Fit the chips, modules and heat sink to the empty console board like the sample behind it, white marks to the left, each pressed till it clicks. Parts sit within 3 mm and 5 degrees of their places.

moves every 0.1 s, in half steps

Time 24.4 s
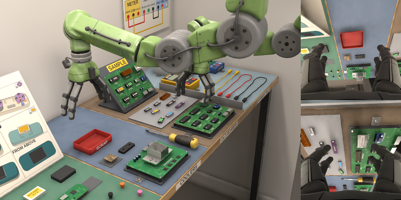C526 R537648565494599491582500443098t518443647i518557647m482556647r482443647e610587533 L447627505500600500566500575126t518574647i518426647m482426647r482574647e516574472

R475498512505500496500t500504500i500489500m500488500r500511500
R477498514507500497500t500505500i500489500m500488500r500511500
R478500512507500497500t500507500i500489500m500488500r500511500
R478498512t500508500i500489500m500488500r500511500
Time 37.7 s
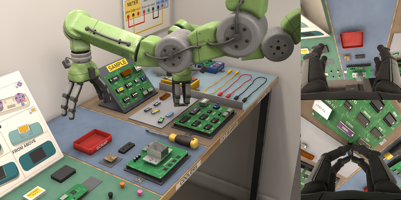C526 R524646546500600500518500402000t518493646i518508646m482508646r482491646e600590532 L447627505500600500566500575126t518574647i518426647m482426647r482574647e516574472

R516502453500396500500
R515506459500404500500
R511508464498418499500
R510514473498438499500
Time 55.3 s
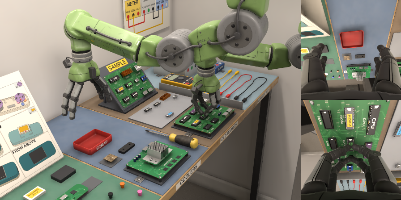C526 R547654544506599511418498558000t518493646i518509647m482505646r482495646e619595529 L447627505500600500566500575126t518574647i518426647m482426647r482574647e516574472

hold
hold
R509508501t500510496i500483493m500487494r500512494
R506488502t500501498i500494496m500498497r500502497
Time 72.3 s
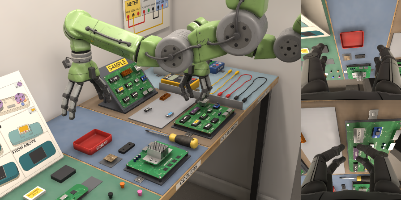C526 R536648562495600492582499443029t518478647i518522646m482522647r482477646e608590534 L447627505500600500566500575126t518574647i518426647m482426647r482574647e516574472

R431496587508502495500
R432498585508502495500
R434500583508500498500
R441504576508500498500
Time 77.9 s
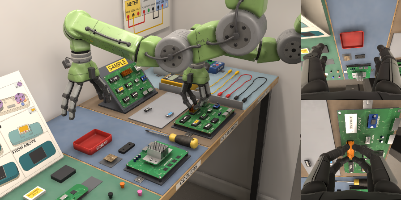C526 R537651551500600500582500442004t518491646i518511645m482511646r482488646e612591531 L447627505500600500566500575126t518574647i518426647m482426647r482574647e516574472

R500504500
R503508499
R503512499
R506518499
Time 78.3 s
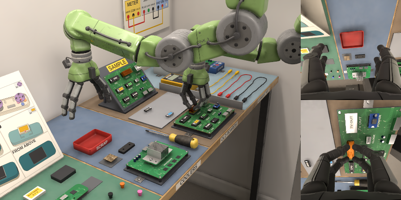C526 R537652551499600501582501442004t518491645i518511645m482511646r482488646e612591531 L447627505500600500566500575126t518574647i518426647m482426647r482574647e516574472

R506524499
R506528499
R506530499
hold
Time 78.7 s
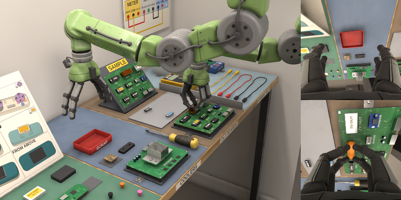C526 R537652551498600501582502442005t518491645i518512645m482512645r482488646e612592531 L448627504500600500566500575126t518574647i518426647m482426647r482574647e516574472

hold
R506508499
R504488501t500504498i500491497m500490496r500509496
R493478503497500498500t500496500i500501500m500500499r500500499
R477474506496502502500t500491501i500507501m500507501r500494501
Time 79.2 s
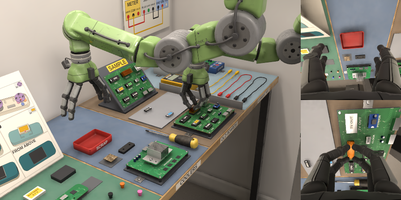C526 R536650551500600500582500442001t518492644i518509644m482509644r482491645e611591531 L446627505500600500566500575126t518574647i518426647m482426647r482574647e516574472

R454480508494504506500t500489502i500510502m500510502r500490502
R435490512490504508500
R413492520489506510500
R401496524486506510500r500499500
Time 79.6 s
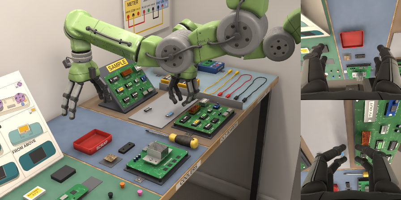C526 R523648554495600494580500440021t518481646i518518646m482518646r482481647e599590535 L447627505500600500566500575126t518574647i518426647m482426647r482574647e516574472

R395498525485506512500
R398500524487506513500
R409504522490506512500
R421506518491506511500
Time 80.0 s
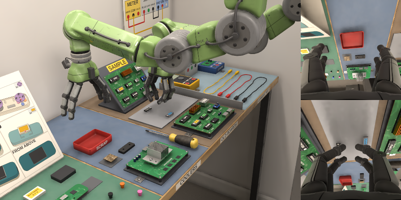C526 R501648559488598484577499437022t518481647i518518646m482518646r482481646e582585542 L447627505500600500566500575126t518574647i518426647m482426647r482574647e516574472

R445512512492506509500
R464516508496504507500
R481518500
R491514496
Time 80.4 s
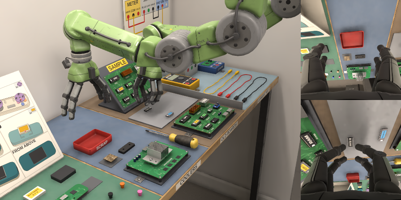C526 R491651560484597481576500434022t518481647i518519646m482518646r482481646e574581546 L447627505500600500566500575126t518574647i518426647m482426647r482574647e516574472

R497512493
hold
R501502498
hold
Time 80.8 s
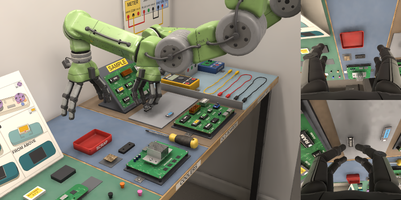C526 R491653560483597481576500434022t518481647i518519646m482518646r482481646e573581545 L447627505500600500566500575126t518574647i518426647m482426647r482574647e516574472

hold
hold
R504508498499498502500t500505500i500496500m500495500r500505500
R503518495
R502518497500498500500t500505500i500496500m500495500r500505500
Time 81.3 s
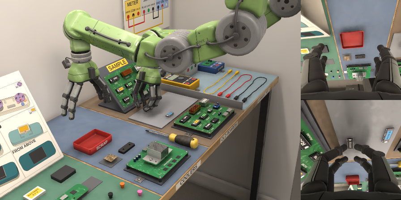C526 R491656559483597480576500435014t518485647i518515646m482515646r482485647e573581545 L447627505500600500566500575126t518574647i518426647m482426647r482574647e516574472

R501510498t500505500i500496500m500495500r500505500
R503506499t500505500i500496500m500495500r500505500
Rt500505500i500496500m500495500r500505500
Rt500499500i500496500m500495500r500505500
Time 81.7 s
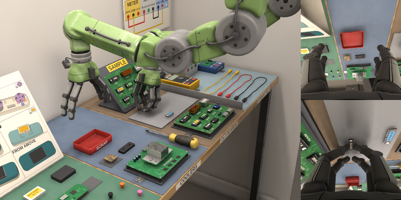C526 R490657559483597481576500436006t518490647i518512647m482509647r482490647e573581545 L447627505500600500566500575126t518574647i518426647m482426647r482574647e516574472

Rt500499500i500501500m500495500r500505500
Rt500501500i500499500m500498500r500503500
Rt500506498i500494498m500495497r500506497
Rt500507498i500491497m500493496r500507496
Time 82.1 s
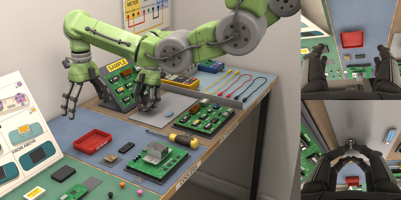C526 R490657559483597481576500436003t518492646i518510646m482506646r482494646e573581545 L447627505500600500566500575126t518574647i518426647m482426647r482574647e516574472

Rt500507497m500492496r500507496
Rt500505498i500491496m500491496r500508496
Rt500506498i500490496m500490496r500509496
R504500501t500507497i500489495m500489495r500511495
R504488501t500508496i500487494m500488494r500512494
R506474499500502500500
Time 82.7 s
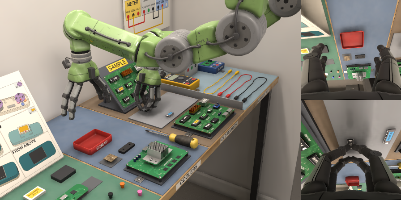C526 R491656559484597481576500436001t518493646i518509646m482505646r482494646e573581545 L447627505500600500566500575126t518574647i518426647m482426647r482574647e516574472

R509460497499512502500
R523454491499526502500t500505498i500492497m500493497r500507497
R540460486500548500500t500504498i500493497m500494497r500506497
R556470480500570500500t500505497i500491496m500492496r500508496
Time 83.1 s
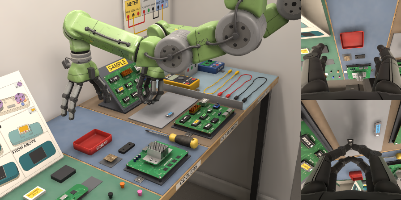C526 R495648557479597484563501422001t518493646i518509646m482506646r482494646e581585542 L447627505500600500566500575126t518574647i518426647m482426647r482574647e516574472

R569482476498586499500t500507497i500489495m500490495r500510495
R576490471498598499500t500508497i500488495m500489495r500512495
R577496469500604500500t500509496i500486494m500487494r500513494
R577500469500604500500t500510495i500485493m500486493r500515493
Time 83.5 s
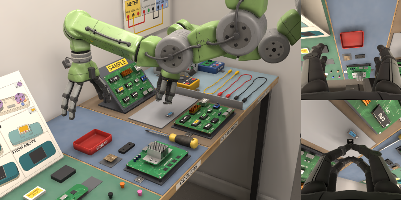C526 R509645552474597500500500400000t518493646i518509646m482505645r482494645e601592533 L447627505500600500566500575126t518574647i518426647m482426647r482574647e516574472

R576500471498604499500
R576500471498604499500
R576500471500604500500r500514493
R575500470500604500500
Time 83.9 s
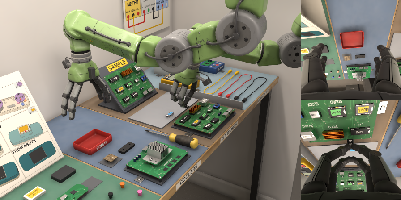C526 R525645547481596518432500427000t518493646i518509646m482505645r482495645e614594529 L447627505500600500566500575126t518574647i518426647m482426647r482574647e516574472

R574500472498604499500
R575502473498604499500
R575502473498604499500
R574502472500602500500
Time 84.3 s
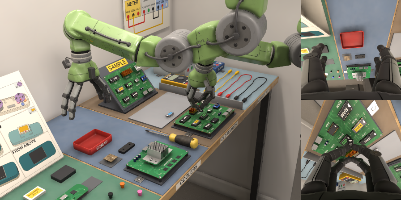C526 R541645541497597526400499493000t518493646i518509646m482505645r482494645e620594529 L447627505500600500566500575126t518574647i518426647m482426647r482574647e516574472

R569506476498594499500
R559510479498580499500
R543514485499560497500
R530518491499540497500
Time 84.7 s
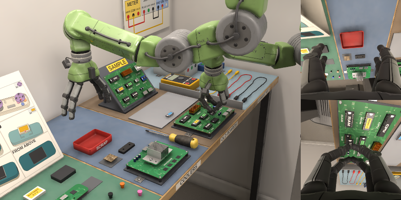C526 R554647537512597523413499549000t518493646i518509646m482505645r482494645e623595529 L447627505500600500566500575126t518574647i518426647m482426647r482574647e516574472

R515518495498520499500t500508496i500487494m500488494r500512494
R505518496t500505498i500492497m500493497r500507497
R501512498t500504498i500494497m500495498r500505498
R503506499
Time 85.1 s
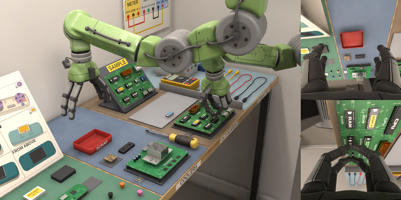C526 R555651536515597521418500557000t518493646i518509646m482506646r482494646e623595529 L447627505500600500566500575126t518574647i518426647m482426647r482574647e516574472

hold
hold
hold
R502502501
R502504501
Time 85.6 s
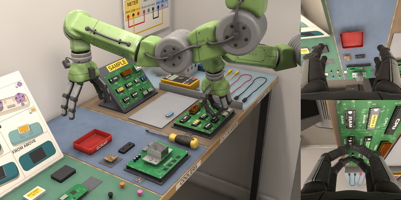C526 R555651536515597521418500557001t518492646i518509646m482506646r482494646e623595529 L447627505500600500566500575126t518574647i518426647m482426647r482574647e516574472

R500508500502502501500
R501510498
R503512499500500500500
R504512501
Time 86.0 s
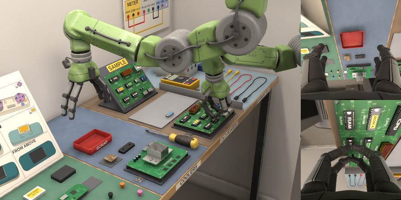C526 R555653536514597521418500557001t518493646i518510646m482506646r482494646e623596529 L447627505500600500566500575126t518574647i518426647m482426647r482574647e516574472

R506518502t500505498i500492497m500492497r500507497
R506524502t500506498i500490496m500491496r500509496
R508528503t501507498i500488496m500489495r500511495
R508528503t501508497i500487495m500488494r500512494
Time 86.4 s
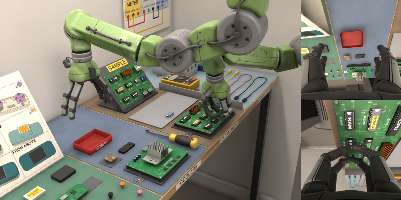C526 R555653536513597521418499557001t518493645i518510645m482506646r482494646e624596529 L447627505500600500566500575126t518574647i518426647m482426647r482574647e516574472

R508530503t501509496i500485494m500486493r500514493
Ri500484494m500485493
Rt501510497i500484494r500514493
hold
R508524503t501509498i500485495m500487494r500513494
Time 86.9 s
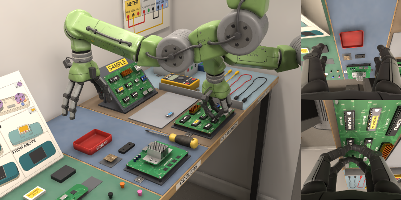C526 R555653536512597520418499557001t518493645i518510645m482505646r482494645e624596529 L447627505500600500566500575126t518574647i518426647m482426647r482574647e516574472

R508504503t501493504i500502502m500504502r500496502
R508482503503498495500t501459508i500537507m500541507r500460507
R508462503502488497500t500437503i500561502m500565502r500435502
R507450500499472502500t500446496i500556497m500559497r500442497
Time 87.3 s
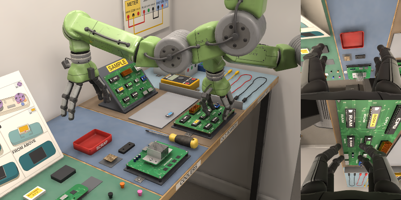C526 R556650537514597521416500554071t518455653i518542653m482540653r482460653e624595529 L446627505500600500566500575126t518574647i518426647m482426647r482574647e516574472

R511454498493450503500
R514460497491432503500t500490497i500512496
R513466499486414503500
R512474500483402501500t500499500
